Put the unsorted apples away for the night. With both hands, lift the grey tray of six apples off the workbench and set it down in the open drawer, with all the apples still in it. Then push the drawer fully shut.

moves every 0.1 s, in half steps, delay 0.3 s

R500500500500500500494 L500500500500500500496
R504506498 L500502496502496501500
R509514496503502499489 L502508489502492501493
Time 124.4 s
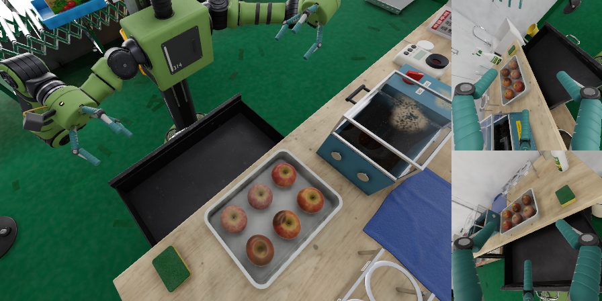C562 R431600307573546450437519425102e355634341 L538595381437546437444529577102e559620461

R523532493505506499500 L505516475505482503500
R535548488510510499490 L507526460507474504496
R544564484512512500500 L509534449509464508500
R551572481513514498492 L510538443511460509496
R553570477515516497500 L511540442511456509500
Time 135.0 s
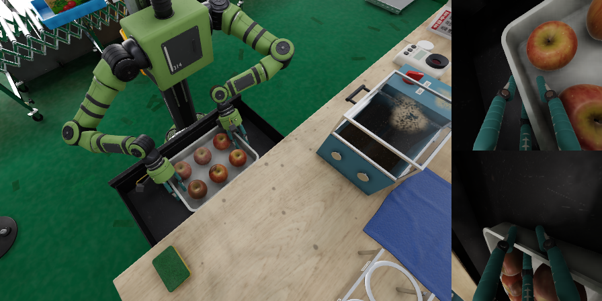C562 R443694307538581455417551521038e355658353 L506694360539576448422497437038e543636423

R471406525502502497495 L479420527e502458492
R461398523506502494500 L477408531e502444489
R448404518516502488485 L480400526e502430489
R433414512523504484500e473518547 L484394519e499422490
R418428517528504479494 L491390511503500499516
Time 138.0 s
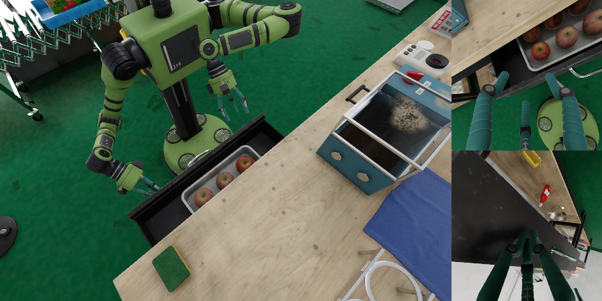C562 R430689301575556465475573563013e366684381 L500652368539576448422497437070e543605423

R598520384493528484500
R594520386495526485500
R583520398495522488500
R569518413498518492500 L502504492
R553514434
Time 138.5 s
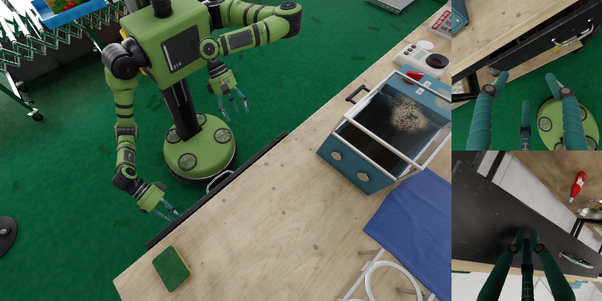C562 R450691278573544448497579562015e385688370 L500652368539576448422497437070e543605423

R540512447501506498500
R530512460
R524510467
R515510479
hold
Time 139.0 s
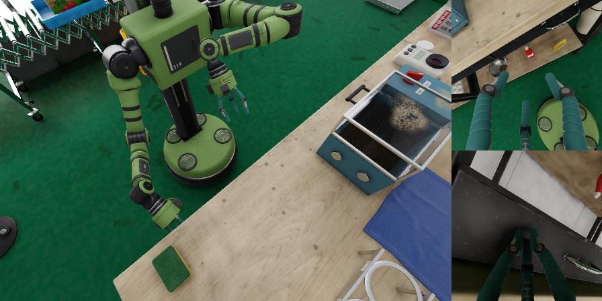C562 R461693265571540442504580560015e397686362 L500653368539576448422497437070e543605423

R513510478
hold
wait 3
L507506488
L509508484
L509510484
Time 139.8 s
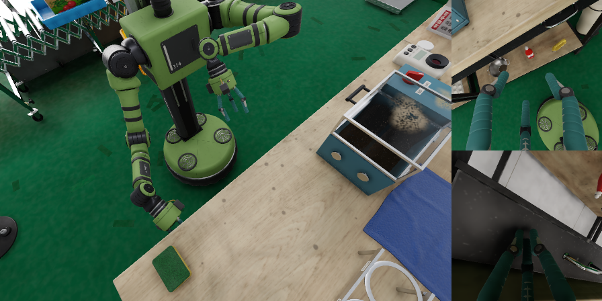C562 R461692265571540442504580560014e397685361 L500652368539576448422497437070e543605423

hold
hold
hold
R504510489502504501505
R491508504502504501514
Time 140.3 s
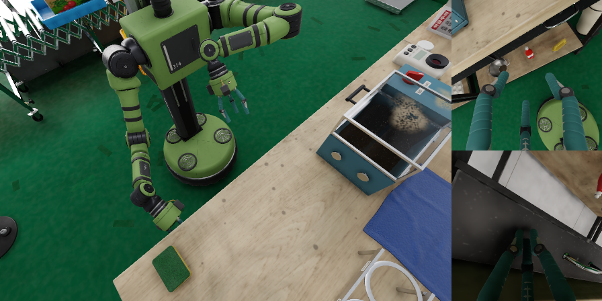C562 R461692265571540442504580560014e397685361 L501653367539576448422497437070e543605423

R468504530503504502500 L505504491
R449492560505502503518
R429480581508502510500
R426470587514502515525
R432466576521502524500
R440464567523500528515
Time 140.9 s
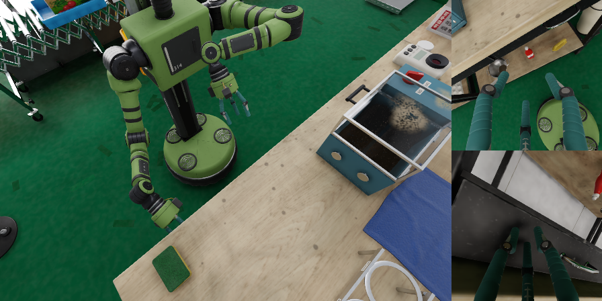C562 R455693271570542442504579562044e391688368 L501654366539576448422497437070e543606423

R452468551522500526500
R464476537516500521500
R481486521
hold
R498498503
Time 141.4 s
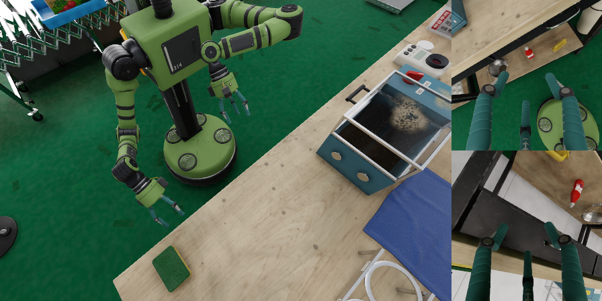C562 R443686286561560449492569572070e381686369 L501654366539576448422497437070e543605423

hold
hold
hold
hold
hold
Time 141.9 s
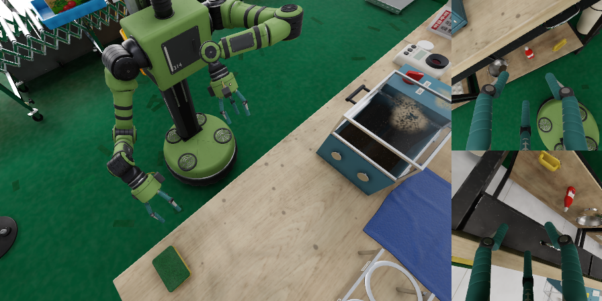C562 R441685288559564450490567573070e380686369 L501654366539576448422497437070e543605423

hold
hold
hold
hold
hold
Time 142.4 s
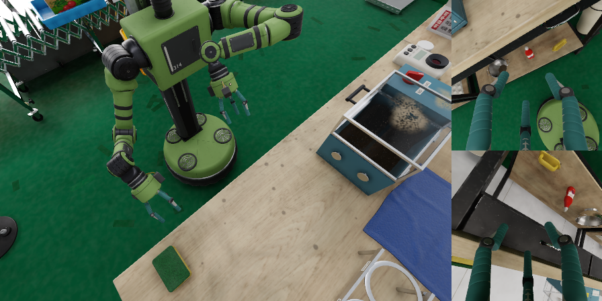C562 R441685288559564450490567573070e380686369 L501654366539576448422497437070e543605423

hold
hold
hold
hold
hold
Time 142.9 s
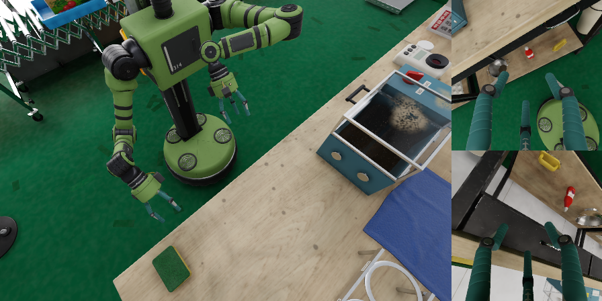C562 R441685288559564450490567573070e380686369 L501654366539576448422497437070e543605423

done
